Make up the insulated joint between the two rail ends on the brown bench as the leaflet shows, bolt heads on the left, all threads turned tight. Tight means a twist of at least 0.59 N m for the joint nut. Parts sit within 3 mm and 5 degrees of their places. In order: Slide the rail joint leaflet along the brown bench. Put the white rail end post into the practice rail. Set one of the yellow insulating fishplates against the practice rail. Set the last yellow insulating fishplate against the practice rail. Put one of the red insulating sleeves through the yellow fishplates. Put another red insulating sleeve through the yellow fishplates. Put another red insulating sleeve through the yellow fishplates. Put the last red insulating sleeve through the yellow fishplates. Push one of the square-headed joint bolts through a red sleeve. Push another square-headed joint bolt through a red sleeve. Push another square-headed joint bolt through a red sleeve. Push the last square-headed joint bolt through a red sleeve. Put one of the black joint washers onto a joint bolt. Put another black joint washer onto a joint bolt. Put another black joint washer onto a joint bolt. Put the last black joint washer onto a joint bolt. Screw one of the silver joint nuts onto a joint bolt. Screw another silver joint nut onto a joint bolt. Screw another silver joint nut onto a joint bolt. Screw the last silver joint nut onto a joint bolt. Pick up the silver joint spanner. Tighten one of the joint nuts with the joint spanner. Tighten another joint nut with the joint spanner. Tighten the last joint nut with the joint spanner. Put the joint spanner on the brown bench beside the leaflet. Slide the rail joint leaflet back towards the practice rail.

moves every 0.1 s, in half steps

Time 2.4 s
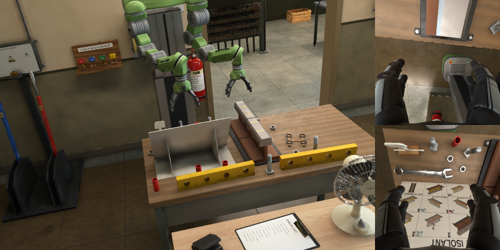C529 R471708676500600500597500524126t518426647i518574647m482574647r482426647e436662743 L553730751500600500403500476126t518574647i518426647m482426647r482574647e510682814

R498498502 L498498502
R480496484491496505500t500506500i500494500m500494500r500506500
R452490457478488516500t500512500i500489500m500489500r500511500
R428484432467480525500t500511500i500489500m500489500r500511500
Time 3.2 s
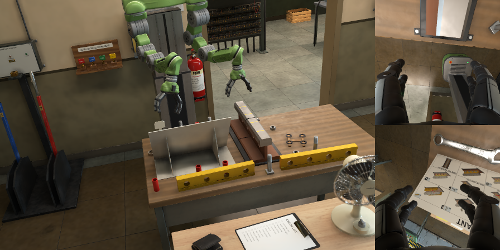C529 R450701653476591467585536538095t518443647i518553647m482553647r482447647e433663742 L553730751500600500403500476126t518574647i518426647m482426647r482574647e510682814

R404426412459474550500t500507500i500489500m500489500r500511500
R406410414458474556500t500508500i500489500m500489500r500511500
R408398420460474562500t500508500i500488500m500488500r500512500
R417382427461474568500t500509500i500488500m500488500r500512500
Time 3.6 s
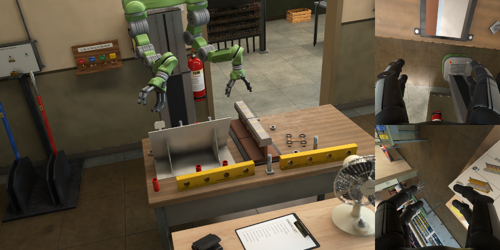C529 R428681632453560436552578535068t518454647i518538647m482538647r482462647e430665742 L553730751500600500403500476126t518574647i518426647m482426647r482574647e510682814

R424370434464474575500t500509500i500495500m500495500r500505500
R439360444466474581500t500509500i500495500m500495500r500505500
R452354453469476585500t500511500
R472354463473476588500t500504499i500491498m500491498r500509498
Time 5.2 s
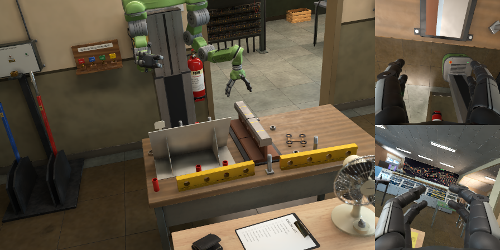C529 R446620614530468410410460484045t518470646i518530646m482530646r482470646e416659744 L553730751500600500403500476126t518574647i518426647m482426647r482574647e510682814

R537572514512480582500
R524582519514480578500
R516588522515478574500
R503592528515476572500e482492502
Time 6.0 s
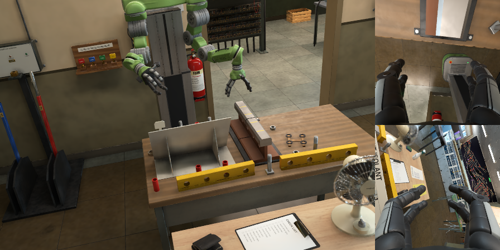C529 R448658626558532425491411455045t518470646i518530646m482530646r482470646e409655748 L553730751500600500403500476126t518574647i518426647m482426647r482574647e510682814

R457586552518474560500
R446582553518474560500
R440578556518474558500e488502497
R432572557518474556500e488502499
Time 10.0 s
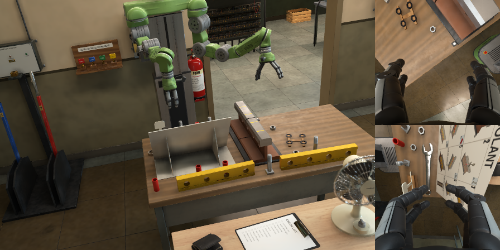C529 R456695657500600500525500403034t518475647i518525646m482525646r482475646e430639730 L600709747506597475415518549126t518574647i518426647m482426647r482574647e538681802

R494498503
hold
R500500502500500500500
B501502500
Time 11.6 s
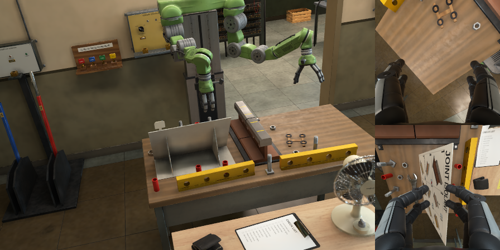C529 R504695636500600500518500402034t518475647i518525646m482525646r482475646e480639712 L653709716505597475418518554126t518574647i518426647m482426647r482574647e592681776

B523537494
B517528495
B510516497
hold
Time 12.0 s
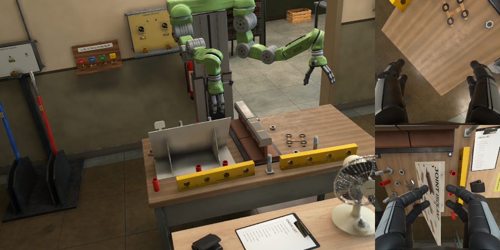C529 R513695632500600500517500402034t518475647i518525646m482525646r482475646e492639708 L663710710504597475418518555126t518574647i518426647m482426647r482574647e604681770

hold
hold
hold
hold
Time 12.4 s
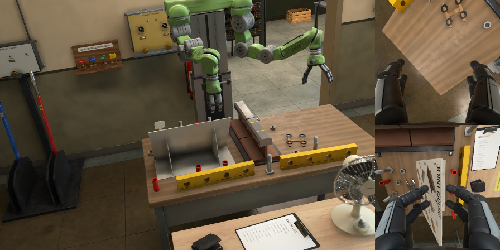C529 R511695633500600500517500401034t518475647i518525646m482525646r482475646e492639707 L661708711505597475419518555126t518574647i518426647m482426647r482574647e604681770

hold
hold
hold
hold
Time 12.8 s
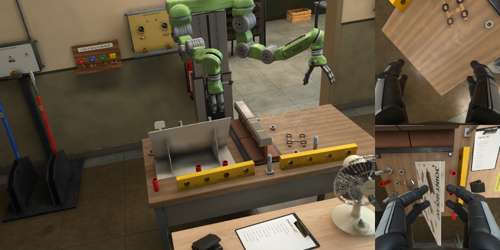C529 R512695632500600500517500402034t518475647i518525646m482525646r482475646e492639707 L663709710504597475419518555126t518574647i518426647m482426647r482574647e605681770

hold
R490508497e499510490
R487518491500502500500
R489528491
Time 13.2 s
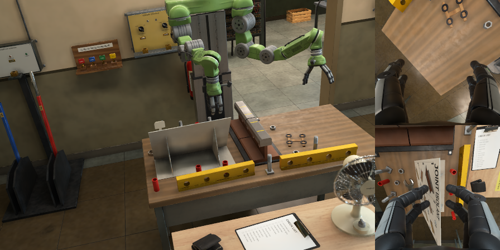C529 R510697631500600500516500401034t518475647i518525646m482525646r482475646e492641706 L662709711505597475419518555126t518574647i518426647m482426647r482574647e605682770

R494528497
R498520504
hold
hold
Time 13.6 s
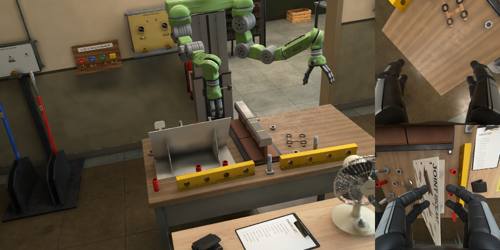C529 R510701631500600500516500401034t518475647i518525646m482525646r482475646e492643706 L662709710505597475419518555126t518574647i518426647m482426647r482574647e605682770

R496498504
hold
hold
hold
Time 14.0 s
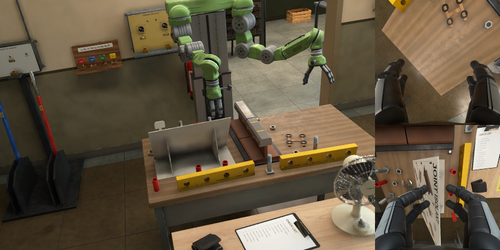C529 R510701630500600500516500401034t518475647i518525646m482525646r482475646e492643706 L662709710505597475419518555126t518574647i518426647m482426647r482574647e605682770

hold
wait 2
R497498506
R495496508
Re498530500
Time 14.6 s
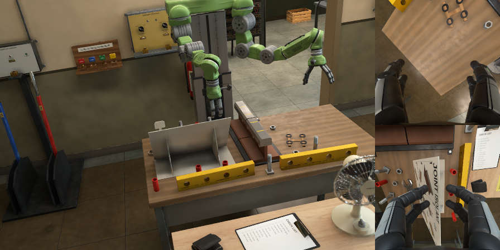C529 R510700631500600500516500401034t518475647i518525646m482525646r482475646e492643706 L662709710505597475419518555126t518574647i518426647m482426647r482574647e605682770

hold
hold
hold
R504518504
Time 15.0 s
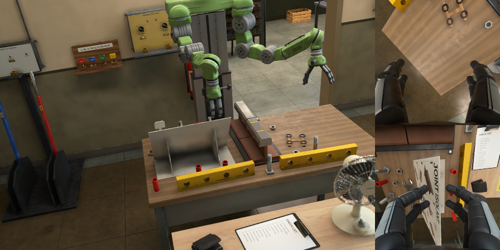C529 R510700631500600500516500401034t518475647i518525646m482525646r482475646e491645706 L662709710505597475419518555126t518574647i518426647m482426647r482574647e605682770

R507536507498498500500
R507544509
R503540506
R500534504
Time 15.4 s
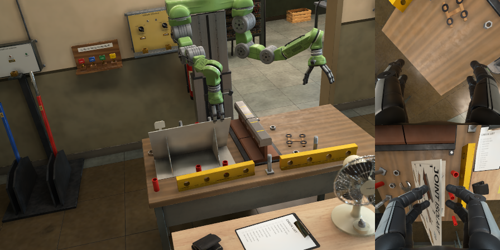C529 R512709632500600500517500402034t518475647i518525646m482525646r482475646e492650707 L662709710505597475419518555126t518574647i518426647m482426647r482574647e605682770

R498528502
R498516504
R498506504
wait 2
Rt500503500i500498500m500498500r500503500
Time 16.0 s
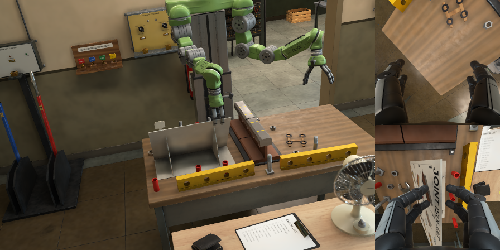C529 R512712632500600499517499401034t518475647i518525646m482525646r482475646e492653707 L662709710505597475419518555126t518574647i518426647m482426647r482574647e605682770

Rt500505500i500495500m500495500r500505500
Rt500505500
Rt500505500i500495500m500495500r500505500
Rt500505500i500495500m500495500r500505500
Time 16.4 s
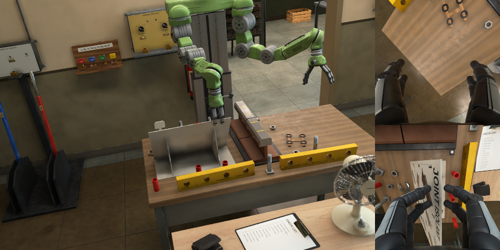C529 R512712632500600499517499401023t518481647i518520646m482520646r482480646e492653707 L662709710505597475419518555126t518574647i518426647m482426647r482574647e605682770

Rt500505500i500495500m500495500r500505500
Rt500505500i500495500m500495500r500505500
Rt500505500i500495500m500495500r500505500
Rt500505500i500495500m500495500r500505500
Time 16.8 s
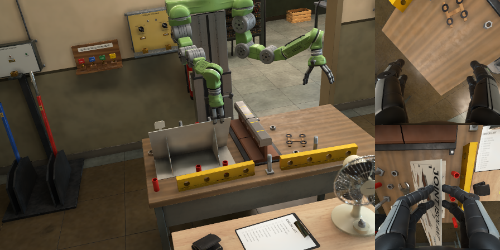C529 R512712632500600499517499401012t518487647i518515647m482515647r482485647e492653707 L662709710505597475419518555126t518574647i518426647m482426647r482574647e605682770

Rt500505500i500495500m500495500r500505500
Rt500505500i500495500m500495500r500505500
Rt500499500i500495500m500495500r500505500
Rt500501500i500499500m500499500r500501500
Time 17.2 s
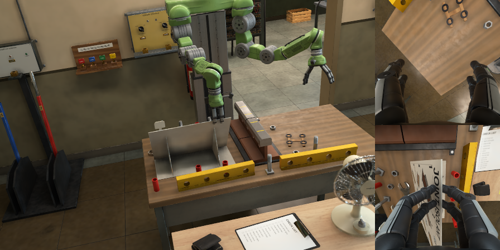C529 R512712632500600499517499401004t518490647i518510647m482510647r482491647e492653707 L662709711505597475419518555126t518574647i518426647m482426647r482574647e605682770

Rt500506497i500494497m500494497r500506497
Rt500510495i500489494m500489494r500511494
Rt500512495i500485493m500485493r500515493
hold
Rt500510496
Ri500485493m500485493r500513494
hold
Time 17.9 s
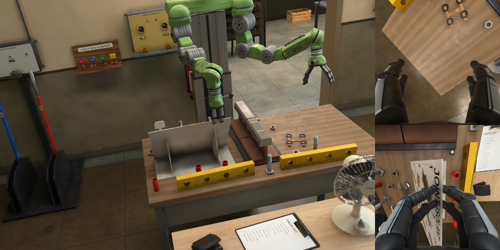C529 R512712632500600500517500402000t518493646i518509646m482509646r482492646e492653707 L662709710505597475419518555126t518574647i518426647m482426647r482574647e605682770

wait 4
R498498502
hold
hold
hold
R474498499e488512495
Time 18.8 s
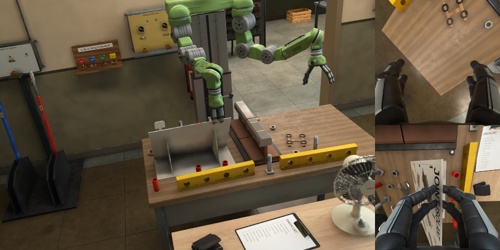C529 R512712631500600500517500402000t518493646i518509646m482509646r482492646e492652707 L662709710505597475419518555126t518574647i518426647m482426647r482574647e605682770

R448498495e477518494 Le502500496
R429498491
R423498490
R421498490
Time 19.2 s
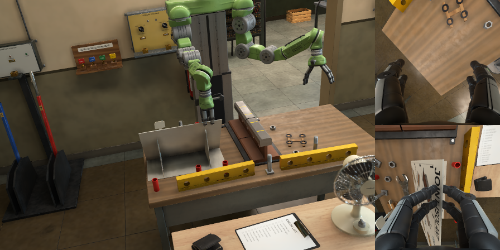C529 R498712629500600500517500401000t518493646i518509647m482509646r482492646e486655706 L662709710505597475419518555126t518574647i518426647m482426647r482574647e605682770

R420498492
R423498490
R425500490
R425498490
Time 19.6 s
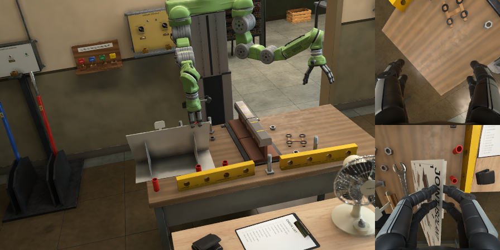C529 R483712626500600500517500401000t518494646i518509647m482508646r482492646e479654704 L662709710505597475419518555126t518574647i518426647m482426647r482574647e605682770

R423498490
R423498490
R425498490
R432498493
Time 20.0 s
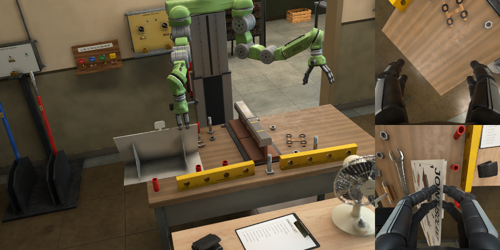C529 R468712624500600500517500401000t518494646i518509647m482508646r482492646e471652702 L662709710505597475419518555126t518574647i518426647m482426647r482574647e605682770

R444498494
R466498499
Rt500508496i500484492
hold
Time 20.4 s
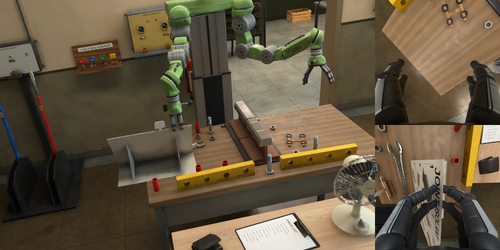C529 R462712623500600500517500401000t518494646i518509646m482508646r482492646e467651701 L662709710505597475419518555126t518574647i518426647m482426647r482574647e605682770

hold
R500498502
Rt500506498i500488495m500489495r500510496
Rt500502499i500496498m500496498r500504498
Rt500499500i500501500m500501500r500499500
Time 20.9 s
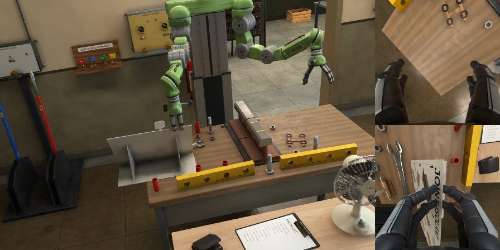C529 R462712623500600500517500401001t519493646i518510647m482509646r482492646e467651700 L662709710505597475419518555126t518574647i518426647m482426647r482574647e605682770

Rt500499500i500501500m500501500r500499500
Rt500498500i500501500m500502500r500498500
Rt500498500i500502500m500502500r500498500
Rt500493500i500505500m500505500r500494500
Rt500489500i500510499m500510500r500490500
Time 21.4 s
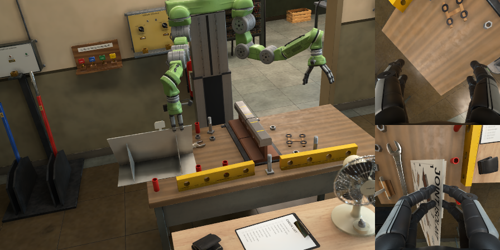C529 R462712623500600499517499401009t519489646i518513647m482512647r482488646e467651701 L662709710505597475419518555126t518574647i518426647m482426647r482574647e605682770

Ri500508500
Ri500505500
Rt500498500
hold
R500494504
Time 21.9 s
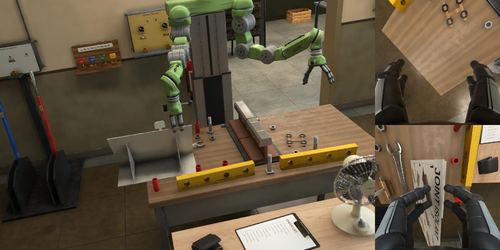C529 R462712623500600499517499401025t518479646i518521647m482521647r482480646e467651701 L662709710505597475419518555126t518574647i518426647m482426647r482574647e605682770

R500474504
R500450504
R499436506
R499440506
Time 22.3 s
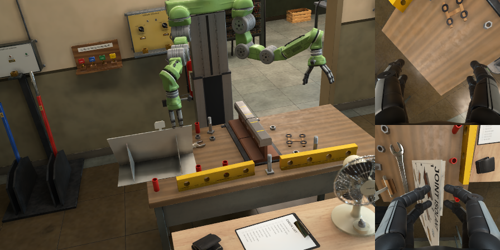C529 R462704623500600499517499401026t518479646i518521647m482521647r482479646e467646701 L662709710505597475419518555126t518574647i518426647m482426647r482574647e605682770

R499464506
R498486504
hold
hold
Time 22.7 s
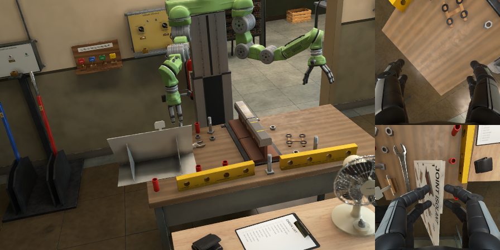C529 R462700623500600499517499401026t518479646i518521647m482521647r482479646e467643700 L662709710505597475419518555126t518574647i518426647m482426647r482574647e605682770

hold
hold
R499498506
R501498508
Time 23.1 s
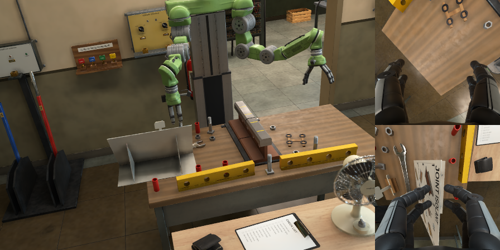C529 R462700623500600499517499401026t518479646i518521647m482521647r482479646e467643700 L662709710505597475419518555126t518574647i518426647m482426647r482574647e605682770

hold
hold
hold
R487508529t500499500i500501500m500501500r500499500e494536518 Le502498498
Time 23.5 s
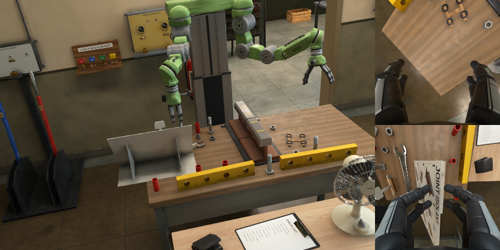C529 R462700623500600499517499402026t518479646i518521647m482521647r482479646e468643701 L662709710505597475419518555126t518574647i518426647m482426647r482574647e605682770

R474518560
R461530591
R453530606r500499500
R448534613502498500500
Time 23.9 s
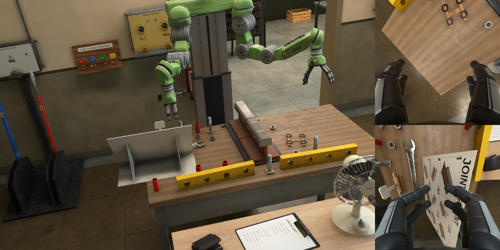C529 R454705641500600498517498402028t518478646i518522647m482522647r482478646e465657715 L662709710505597475419518555126t518574647i518426647m482426647r482574647e605682770

R450534614
R451536612504498500500
R451536612504498498500
R451536610504498498500
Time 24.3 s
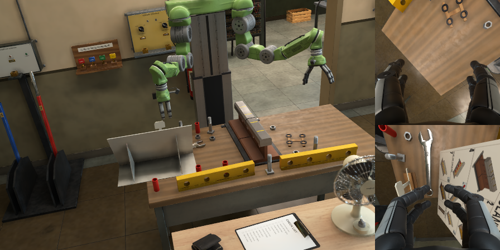C529 R444712663500600498519498402028t518478646i518522647m482522647r482478646e463667735 L662709710504597475419518555126t518574647i518426647m482426647r482574647e605682770

R451536612504498500500
R451536612504498500500
R451534612
R451536612502498500500
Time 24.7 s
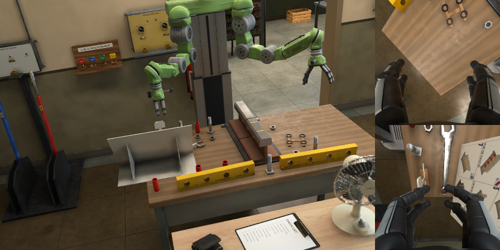C529 R435719685500600498520498402028t518478646i518522647m482522647r482478646e463676753 L662709711505597475419518555126t518574647i518426647m482426647r482574647e605682770

R453542604
R467550573
R482552538
R493536513
